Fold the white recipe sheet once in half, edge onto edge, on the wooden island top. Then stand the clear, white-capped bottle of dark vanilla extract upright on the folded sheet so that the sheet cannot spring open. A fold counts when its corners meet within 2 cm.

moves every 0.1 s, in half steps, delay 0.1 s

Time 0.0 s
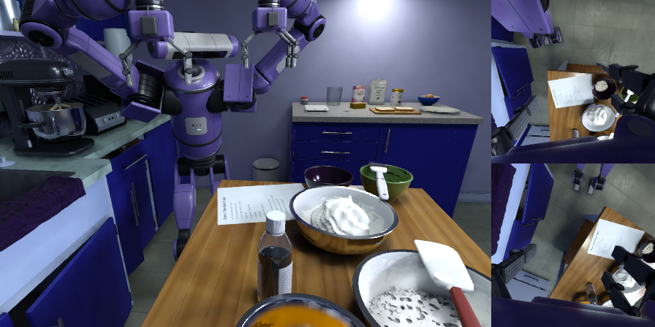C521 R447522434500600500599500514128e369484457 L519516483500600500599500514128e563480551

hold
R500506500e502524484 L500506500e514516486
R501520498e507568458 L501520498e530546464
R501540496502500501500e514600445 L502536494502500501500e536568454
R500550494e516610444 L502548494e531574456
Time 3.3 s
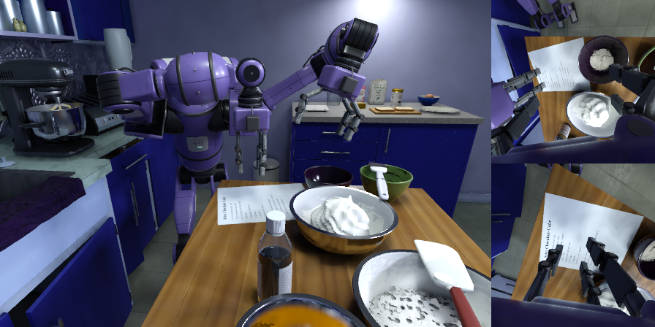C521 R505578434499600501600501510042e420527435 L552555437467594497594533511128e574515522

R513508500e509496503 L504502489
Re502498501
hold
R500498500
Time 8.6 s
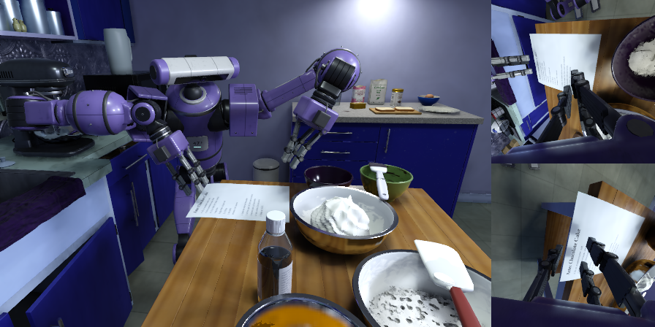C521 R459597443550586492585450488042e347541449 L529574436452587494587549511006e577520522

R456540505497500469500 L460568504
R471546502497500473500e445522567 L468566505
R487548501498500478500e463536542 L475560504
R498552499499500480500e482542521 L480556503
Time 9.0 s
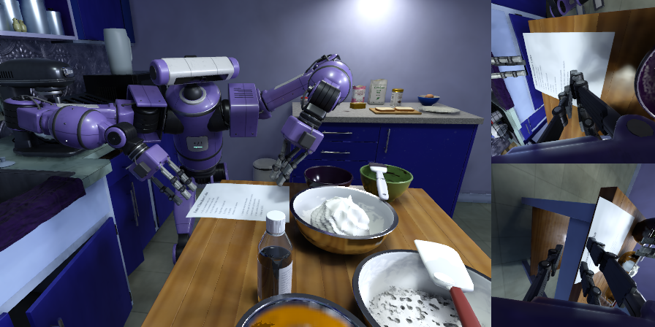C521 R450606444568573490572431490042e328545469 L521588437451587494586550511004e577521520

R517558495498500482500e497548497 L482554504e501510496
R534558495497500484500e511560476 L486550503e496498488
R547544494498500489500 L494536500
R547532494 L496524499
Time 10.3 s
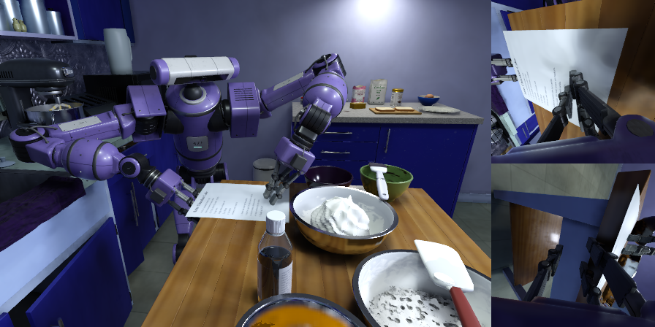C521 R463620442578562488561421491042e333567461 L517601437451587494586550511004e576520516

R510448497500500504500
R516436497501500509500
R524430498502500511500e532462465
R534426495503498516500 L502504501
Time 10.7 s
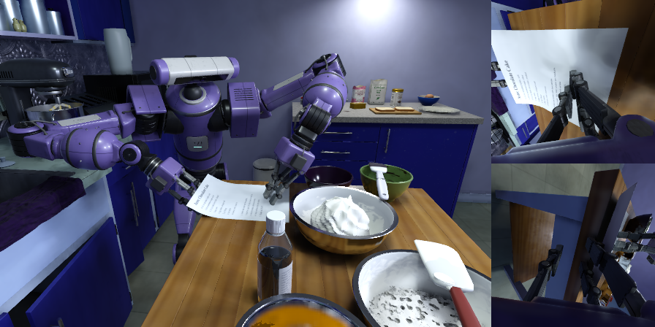C521 R465609442575565488564424490041e335562458 L517601437451587493586550511004e576520516

R541434494504500523500
R548442492505500527500
R554450492504500529500
R561460491503500531500
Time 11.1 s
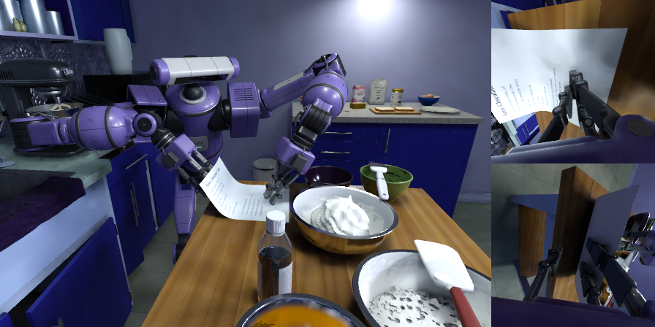C521 R474595441564576491575435489042e350554445 L517601437451587494586550511004e576520516

R563472491505500534500
R563484491505500534500e631454457 L506492500
R559494490505500534500e626456470 L513478499
R557502491503500531500 L523458496
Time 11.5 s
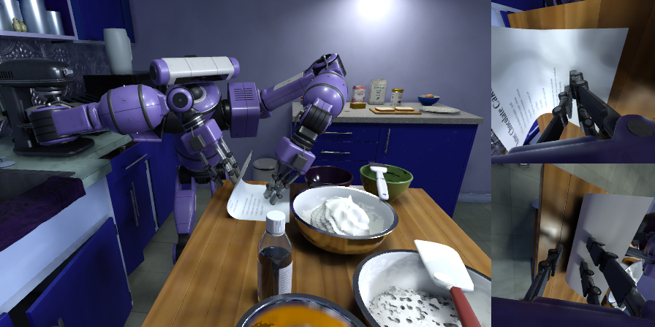C521 R487588439543590494589457487042e378545432 L518601437451587494586549511004e576520516

R554508492503500531500 L536440496501500496506
R550512493503500531500 L544428495500500494500
R547516494503500531500 L551424495501500492520
R541518494503502527500 L553428496501500492500
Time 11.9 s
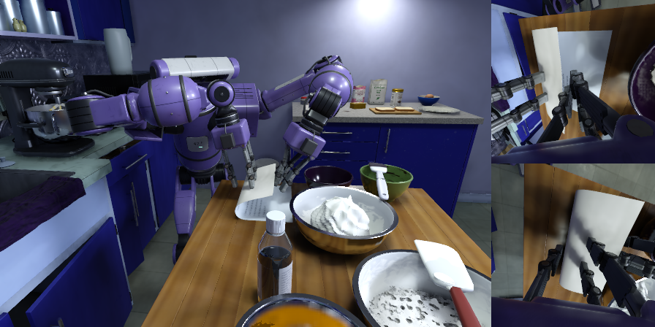C521 R499589437519598498597481486042e405540430 L525589436453588494587547511004e578522521

R534520495502500522500 L555434497501500492538
R522516498501500515500 L555438497503502491500
R513512499499500508500 L554440499503502491529
L551442500501502492500
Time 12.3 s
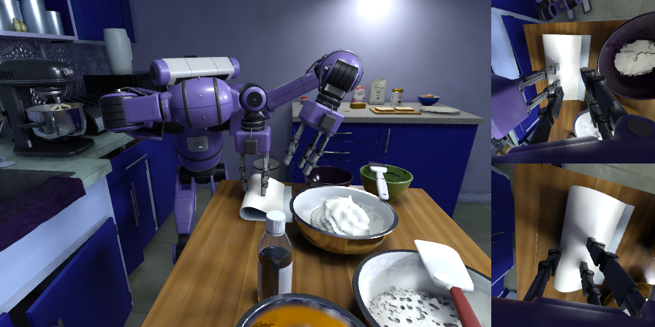C521 R507593436501600500599499485042e422539432 L538574436459591494590542511043e577520522

L551444500501502492525
L548450498503500492500
L539458497502500494511
L529470498500502494500
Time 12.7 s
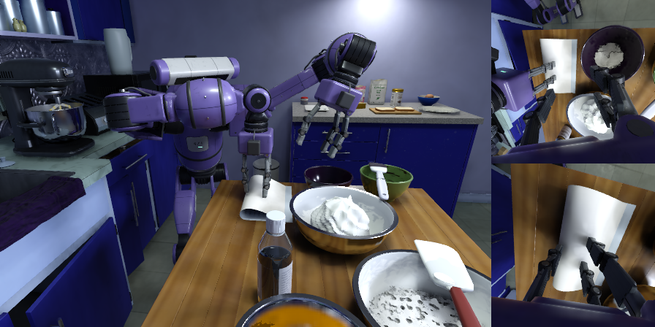C521 R508594436500600500599500486042e424539432 L549562435464593496592537511075e575517522

L519480501
L508490501501500498500
hold
hold
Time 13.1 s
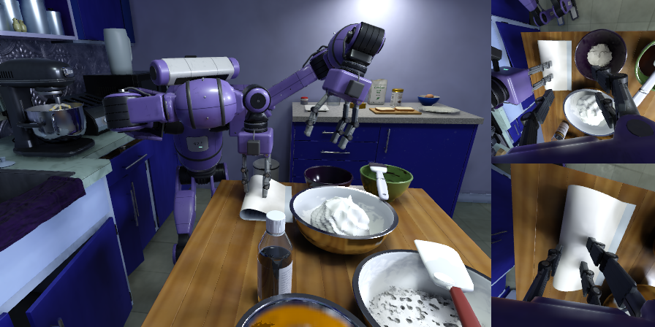C521 R508594436500600500599500486042e424539432 L553557435466594496593534510080e574515521

R505502498
R511506498
R518512498
R520516499
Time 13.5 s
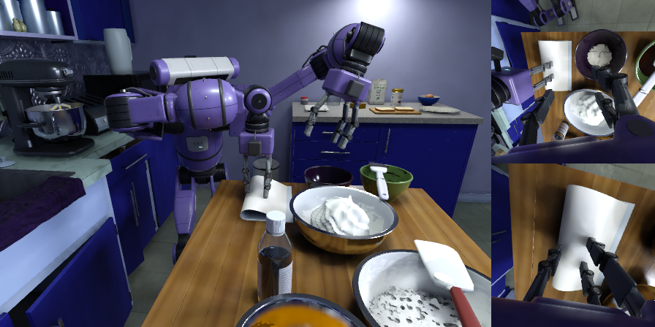C521 R509595435500600500599500486042e425539432 L553557435466594496593534511080e574514521

R518520498
R514522497
R509522499
R504518500
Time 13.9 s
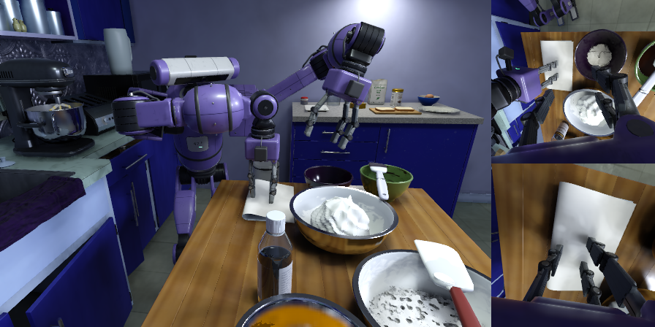C521 R512599435500600500599500486042e428541433 L553557435466594496593534511080e574514521

R500512500
R500506500
R500494500
R501482503
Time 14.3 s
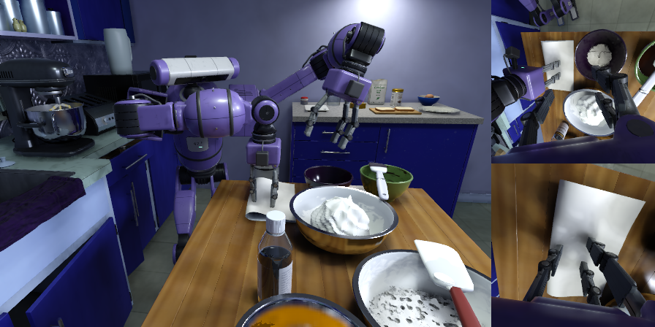C521 R513601435500600500599500486042e429543433 L553557435466594496593534511080e574514521

R501470515
R502466530
R504472546
R505484557
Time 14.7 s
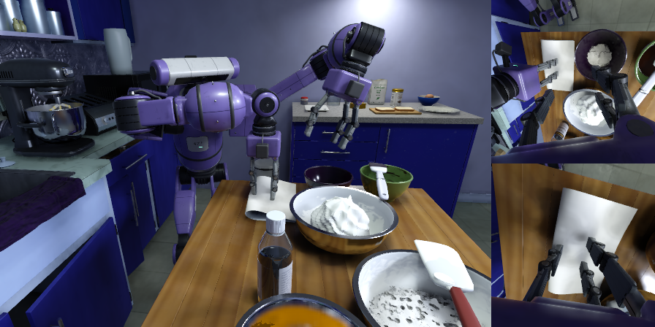C521 R513596438500600500599500486042e429540433 L553557435466594496593534511080e574514521

R503508555e511494504
R503526544e512506502
R503534527e507512498
R500534511
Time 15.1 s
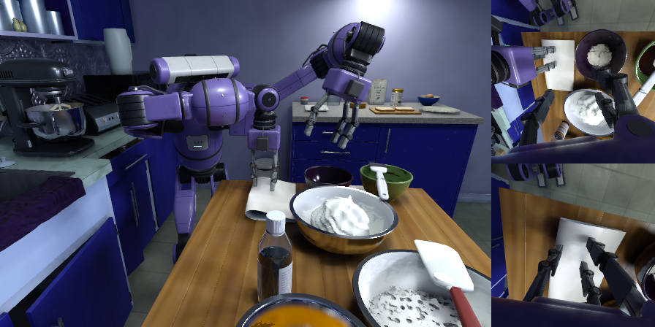C521 R514596450500600499599500486042e431539434 L553557435466594496593534511080e574514521

R499520502
R500510500
R500496500
R501484498
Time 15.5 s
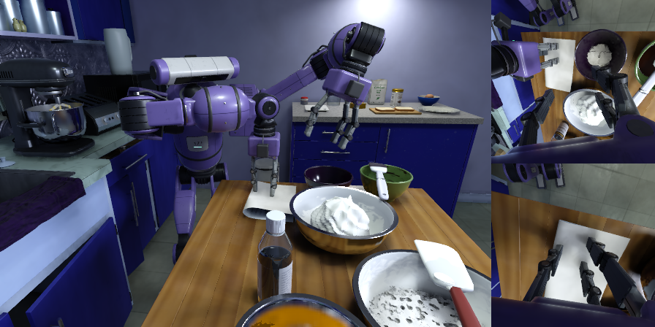C521 R514601451500600499599500486042e432541434 L553557435466594496593534511080e574514521

R498472489
R496466475
R493468457
R491474439
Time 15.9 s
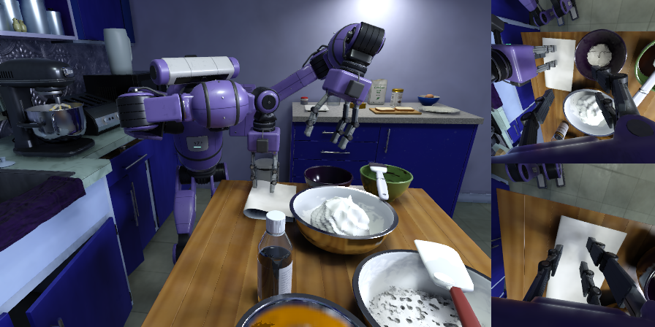C521 R514596448500600500599500486042e431538434 L553557435466594496593534511080e574514521

R489484421
R488494410
R488506417
R488514427
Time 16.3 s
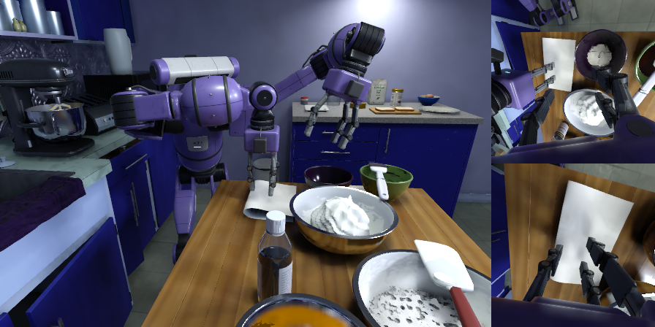C521 R511592432500600500599500486042e428538433 L553557435466594496593534511080e574514521

R492524446
R496532464
R497534484
R500528496
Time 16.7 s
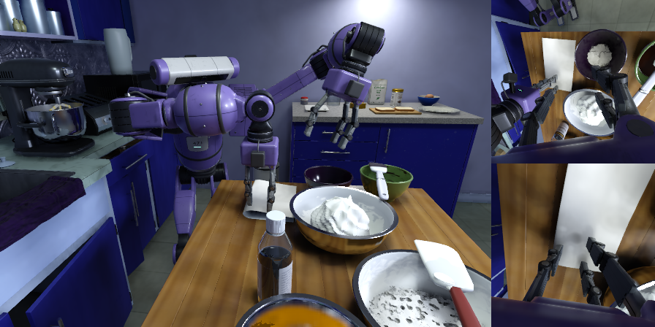C521 R510597420500600500599500486042e427542432 L553557435466594496593534511080e574514521

R500518500
R500510500
R500504500
hold
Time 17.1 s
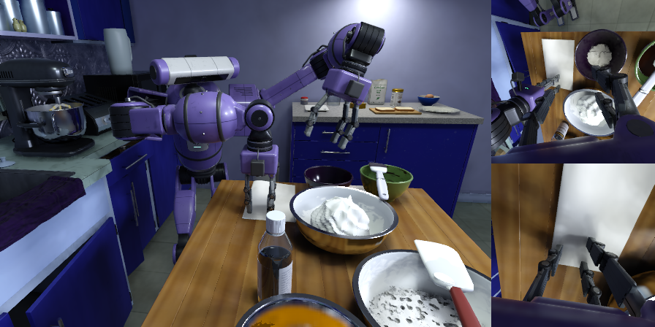C521 R510601419500600500599500486042e426544432 L553557435466594496593534511080e574514521

hold
R498492499
R497478497
R495464490496498499500
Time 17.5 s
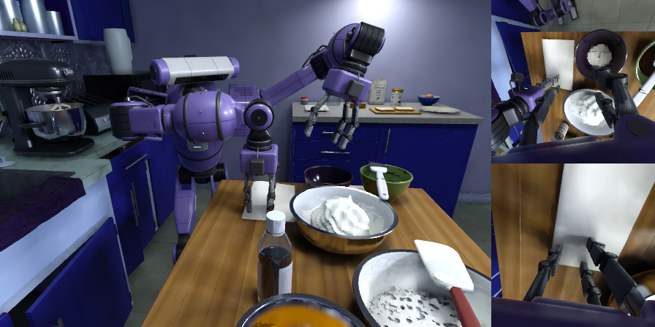C521 R509600419500600500599500486042e426544432 L553557435466594496593534511080e574514521

R492458482492494499507
R490458471486490497500
R490462462481486495513
R489472453476482495500
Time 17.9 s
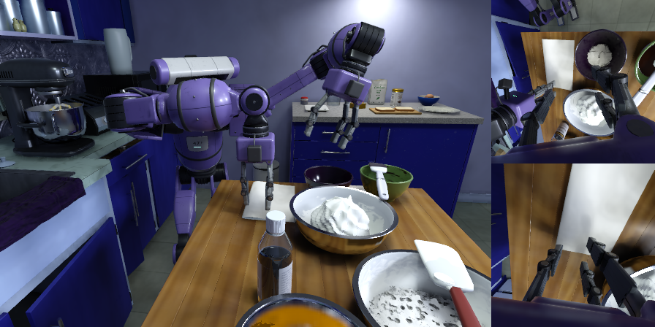C521 R507591414502600492600497491049e424539432 L553557435466594496593534511080e574514521

R491480450474482495507
R491484450472482494500
R491482450472480494506
R491482450472480494500e464484499
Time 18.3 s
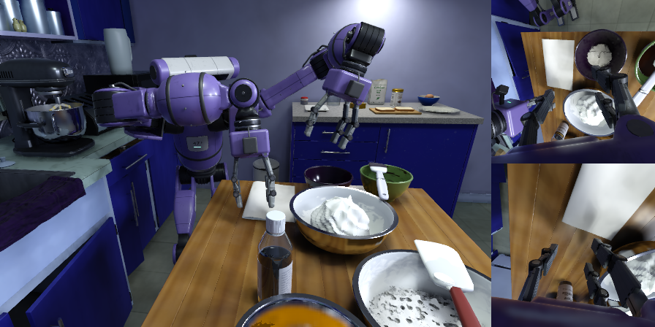C521 R505587403509596473600493507064e418536432 L553557435466594496593534511080e574514521

R491484450473480492507e465490498
R491482450473480492500
R491482450472480494506
R491484450474480495500
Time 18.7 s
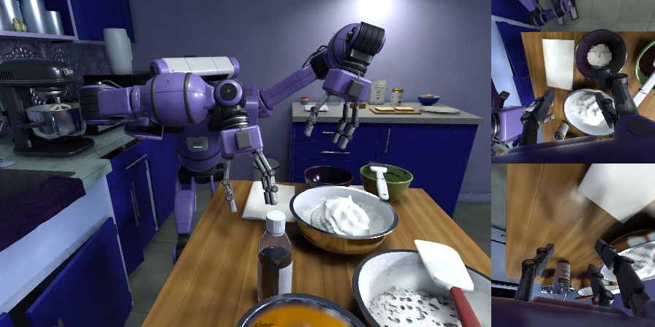C521 R503582391519587455597491524077e409534431 L553557435466594496593534511080e574514521

R491484450475480493507
R491482450473480492500
R491482450470482493507
R491482450472482494500
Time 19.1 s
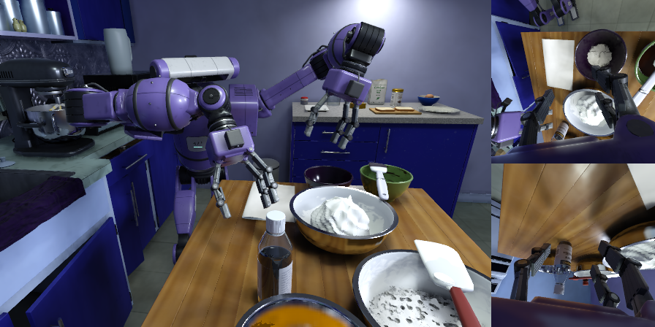C521 R501579380531576442591493540090e400535431 L553557435466594496593534511080e574514521

R492482452474480495504
R491484456477482494500
R492488463479486494500
R496490475484490496500
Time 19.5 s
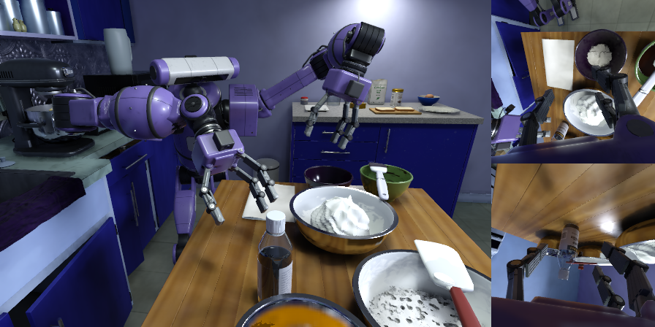C521 R500575370543562434585498553098e392538431 L553557435466594496593534511080e574514521

R497494484491494497500
R499498491494496498500
R499500497498498499503
R500498500500500500500
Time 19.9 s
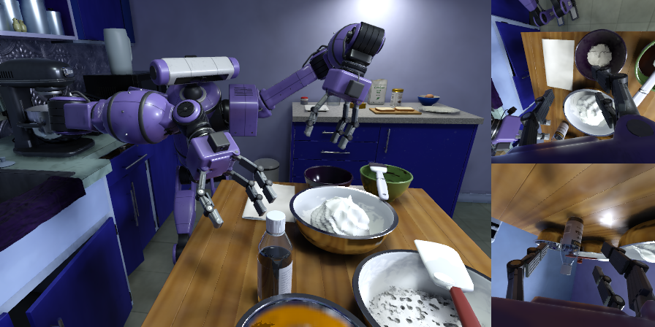C521 R499574367547557433582500557098e389540431 L553557435466594496593534511080e574514521

hold
hold
hold
hold
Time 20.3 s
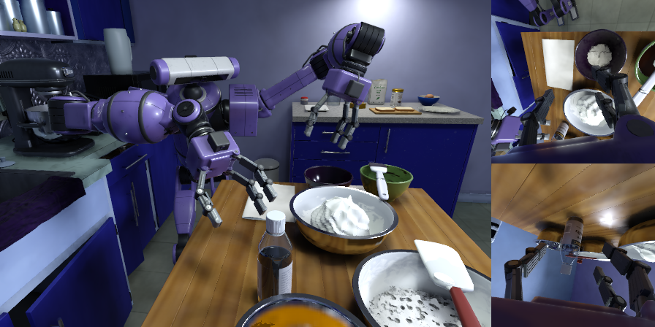C521 R499574367547557433582500557101e389540431 L553557435466594496593534511080e574514521

hold
R505506493
R510514484
R519524473
R526532463500500500497
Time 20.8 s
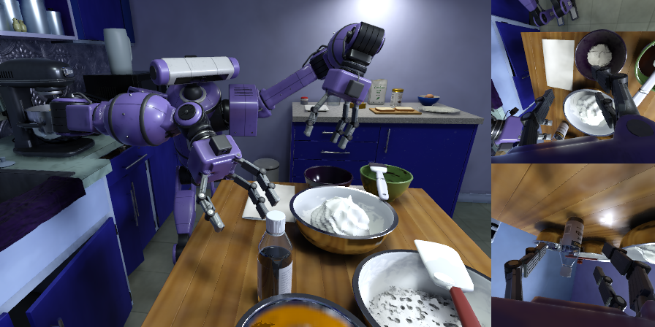C521 R501576364547557433582500557101e390541430 L553557435466594496593534511080e574514521

R532540454
R533542450500500500492
R533540452
R530536458498500499492
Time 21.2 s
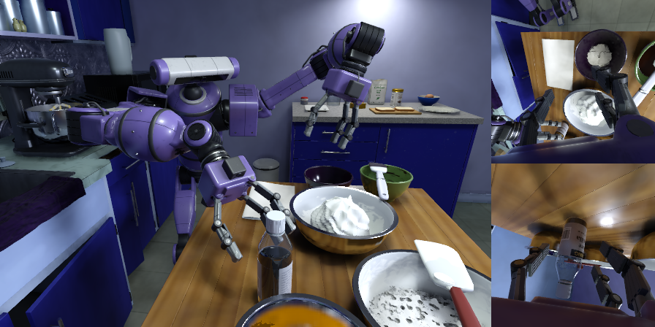C521 R508584354547558433582500557093e400546429 L553557435466594496593534511080e574514521

R523530466
R518522475498500499495
R510514484
R505508491
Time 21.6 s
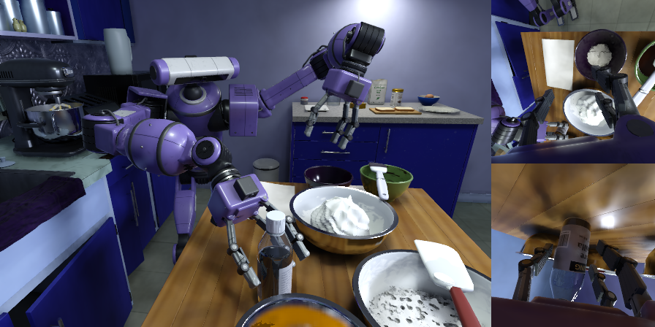C521 R513590347547557433582500557081e409551428 L553557435466594496593534511080e574514521

hold
hold
R500500500500502500461
hold
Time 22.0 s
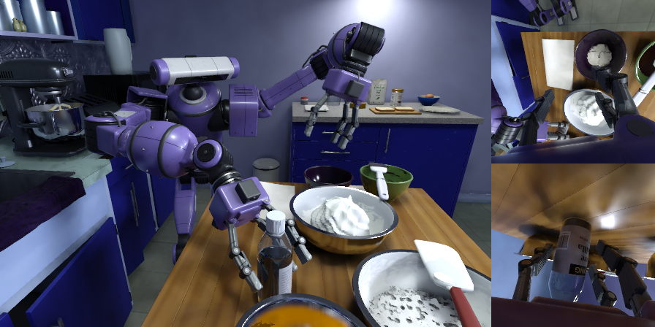C521 R513591347547557432582501557079e410552428 L553557435466594496593534511080e574514521

hold
hold
hold
hold
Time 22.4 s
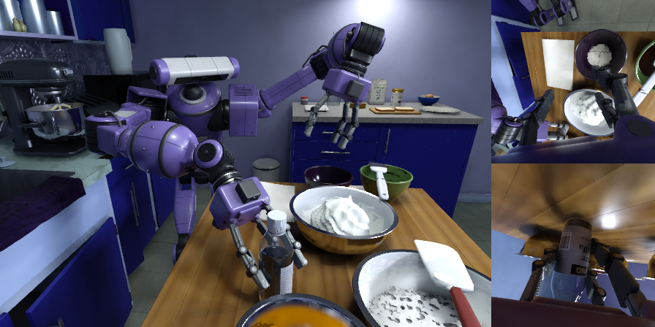C521 R513591347546557432582501557055e410552428 L553557435466594496593534511080e574514521

R499496502
R499490504
R497478508
R496468511
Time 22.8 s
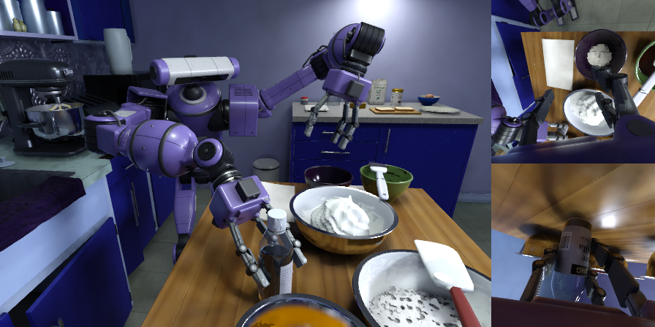C521 R513590347546557432582501557055e410551428 L553557435466594496593534511080e574514521

R495464513
R495466513
R497476509
R498484506
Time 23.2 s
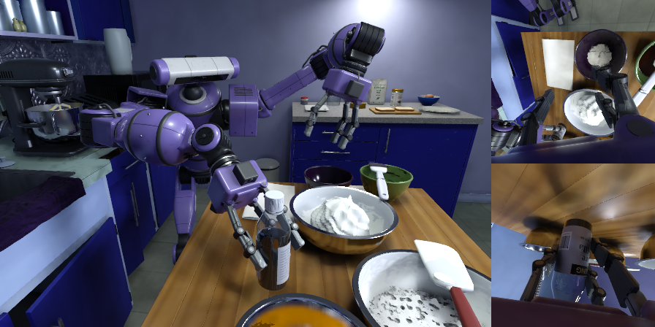C521 R512583350546557432582501557055e408547429 L553557435466594496593534511080e574514521

hold
R499496502
R500498500
hold
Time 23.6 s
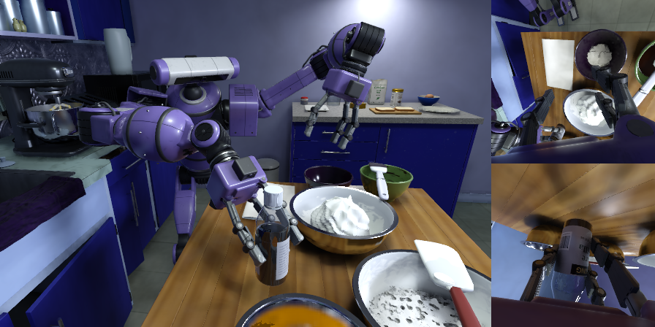C521 R512582350546557432582501557055e407546429 L553557435466594496593534511080e574514521

R499498502
R497498514500496500500
R496498528500494500500
R492498550500492500500
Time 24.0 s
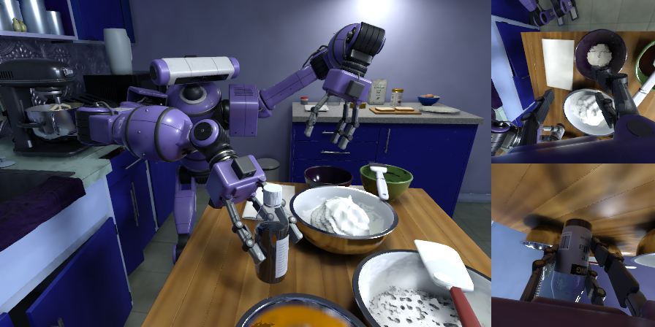C521 R511582352547557433581501558055e406546429 L553557435466594496593534511080e574514521

R489496571500488500500e454484502
R486494591500484500500
R485494603502482501500
R484496607502480501500
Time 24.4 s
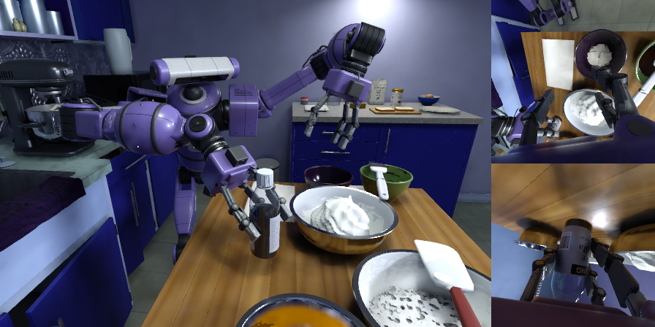C521 R509581369554557438575501566055e396544429 L553557435466594496593534511080e574514521

R486498608502480501500
R492498608502480501500
R501500607500480500500
R513502605500480500500e489492502
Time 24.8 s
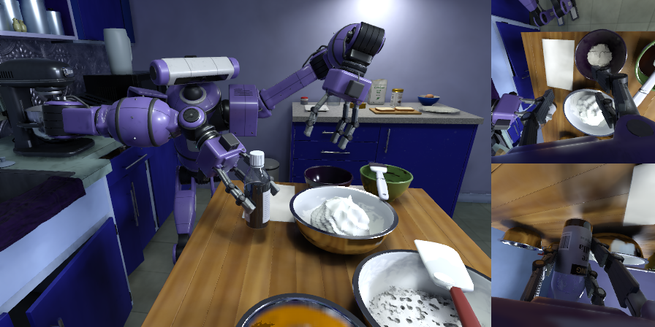C521 R506580393562557447565500576055e385542431 L553557435466594496593534511080e574514521

R524504603502478501500e504492500
R535506602502476501500e516498497
R542510601500476500500e530504494
R542512594500478500500e532506493
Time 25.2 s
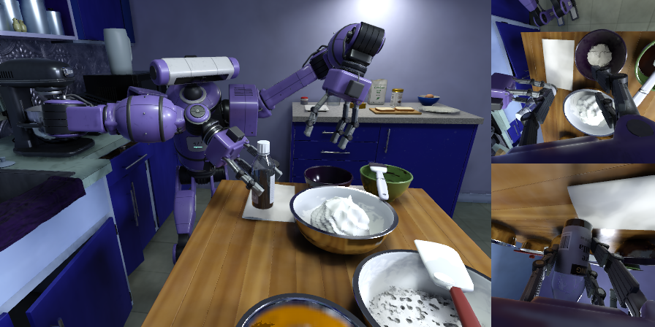C521 R512581416570557458551500586055e384542431 L553557435466594496593534511080e574514521

R537516586500480500500e532510493
R528522568500484500500e528514493
R519532547500490500500e524522494
R511528523500494500500
